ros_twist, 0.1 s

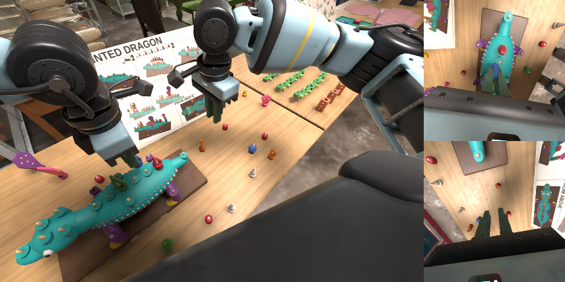R 495 -161 159, -1 0 -100, 96 29 -1, 18. L 432 57 169, 1 -1 -100, -97 -24 -1, 7. Base. Camera 199 -30 472, 56 -24 -80, -39 -92 0

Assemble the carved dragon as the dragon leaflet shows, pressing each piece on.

right_twist: {linear: {x: 0.000, y: 0.000, z: 0.000}, angular: {x: 0.00, y: 0.00, z: 0.00}}
right_gripper: {position: 0.018}
left_twist: {linear: {x: -0.005, y: -0.002, z: -0.033}, angular: {x: -0.04, y: 0.01, z: 0.09}}
left_gripper: {position: 0.000}
cmd_vel: {linear: {x: 0.000, y: 0.000}, angular: {z: 0.00}}
